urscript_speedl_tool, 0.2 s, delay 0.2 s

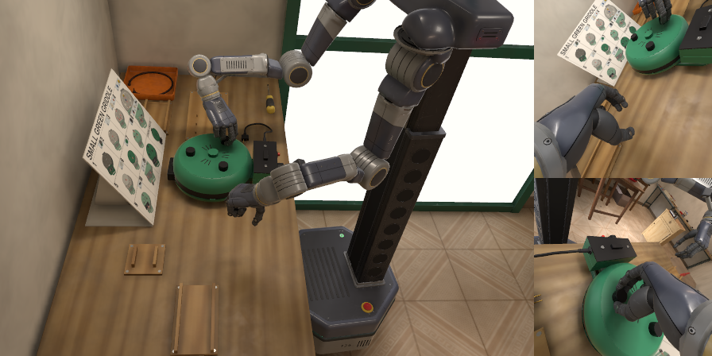R -55 968 1181, 0 100 0, 66 0 -75, 21, tips 14 27 124, 24 62 126, 6 63 125, -10 41 64, -21 40 57. L 19 929 823, 0 100 0, 82 0 -57, 41, tips 15 -19 125, 24 -74 125, 6 -75 125, -10 -40 66, -21 -39 59. Base. Camera 1092, 5 69 72, 100 -8 0

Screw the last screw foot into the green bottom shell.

speedl(in_tool([0.002, -0.002, -0.001, 0.01, 0.02, 1.93]), a=5) # right
rq_move(238) # right
set_thumb([0.002, 0.007, -0.001]) # right
set_index([0.000, 0.000, 0.000]) # right
set_middle([0.001, -0.006, -0.003]) # right
set_ring([0.000, 0.000, -0.012]) # right
set_little([-0.002, 0.000, -0.008]) # right
speedl(in_tool([0.000, 0.000, 0.000, 0.00, 0.00, 0.00]), a=5) # left
rq_move(146) # left
set_thumb([0.000, 0.000, 0.000]) # left
set_index([0.000, 0.000, 0.000]) # left
set_middle([0.000, 0.000, 0.000]) # left
set_ring([0.000, 0.000, 0.000]) # left
set_little([0.000, 0.000, 0.000]) # left
set_base([0.000, 0.000, 0.00])
